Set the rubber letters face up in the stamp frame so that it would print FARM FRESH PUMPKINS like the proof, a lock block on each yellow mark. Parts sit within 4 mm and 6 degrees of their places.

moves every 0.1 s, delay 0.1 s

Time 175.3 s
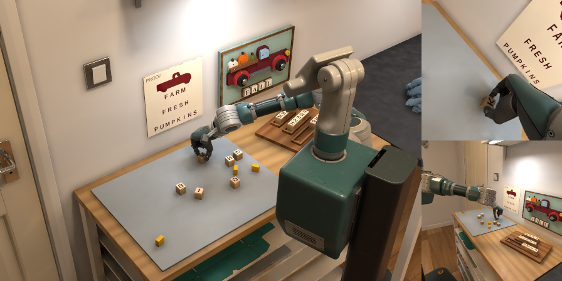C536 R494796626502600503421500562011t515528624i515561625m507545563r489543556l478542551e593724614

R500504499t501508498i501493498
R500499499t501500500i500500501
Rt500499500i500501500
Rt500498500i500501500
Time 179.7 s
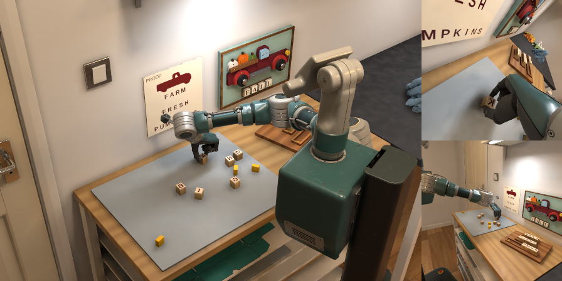C536 R494795626500600499563500578012t515527624i515563625m507544571r490540563l479539557e560734606

R503473500500498500500m500500497l501501498
R509470502500493500500m500500497r500500497l500500498e513478511
R526474510500482500500e540473519
R544481518499471500500t501513497m500500497r500501497l500500498e565477521
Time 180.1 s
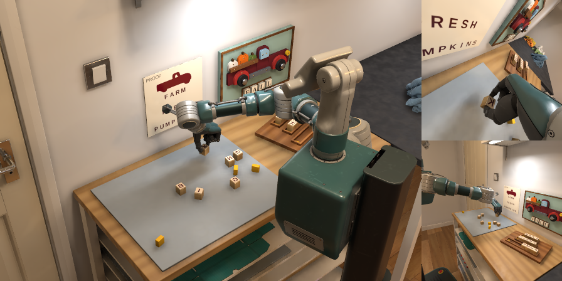C536 R498784628500600500552500585011t515527624i515563625m507544568r490540560l479540555e568725611

R555490523498465500500e582482516
R557495524498464500500m500500497r500501497l500501498e587487506
R556498523499466500500
R556499523499468499500m500500497r500501498l500501498
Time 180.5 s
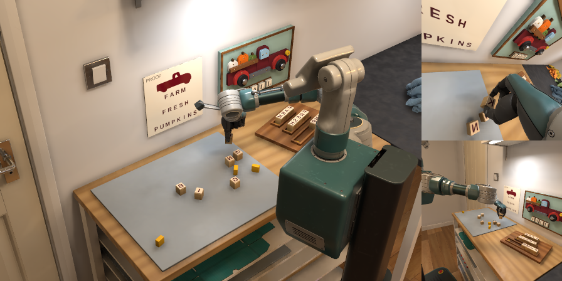C536 R523781639500600498503502600012t515527624i515563625m507544565r490541557l478541553e605718614

R557499524499470499500
R557499524498471500500
R557499524498473500500m500501499r500502499l500501499
R557499524499475499500
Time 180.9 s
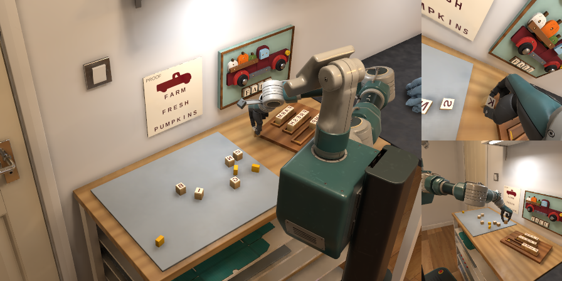C536 R547781649503600496462505592012t515527624i515563625m507544563r490542556l478541551e634712604

R556499524499477499500
R556499523499479499500
R556498524499481499500e525493481
R556499523500482499500
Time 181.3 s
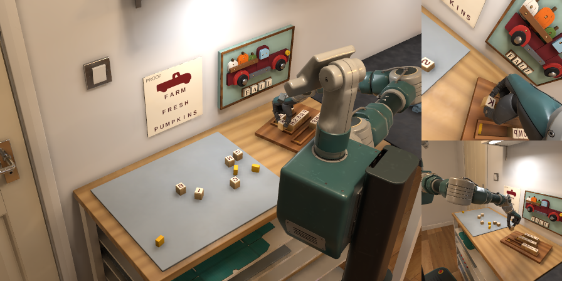C536 R571781659506600496436507576012t515527624i515563625m507545562r490544556l478542551e647707594

R552501521500485500500
R546504518499488499500
R533511513499491499500
R520518508500495499500
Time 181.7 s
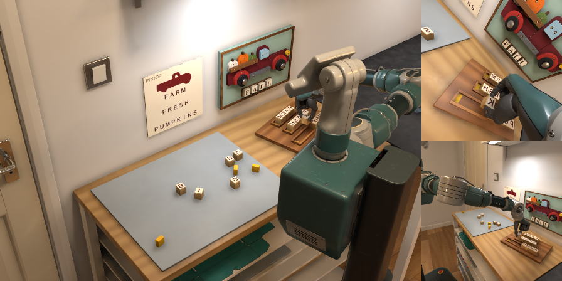C536 R591783668507600496423508564012t515527624i515563625m507545562r490544556l478542551e651706591

R509518503
R503514499
R500507498
R500502498500499500500
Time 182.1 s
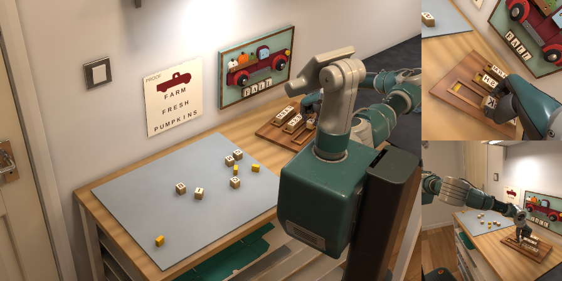C536 R594790669507600496422508562012t515527624i515563625m507545562r490544556l478542551e649707592

hold
hold
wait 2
R498498498
hold
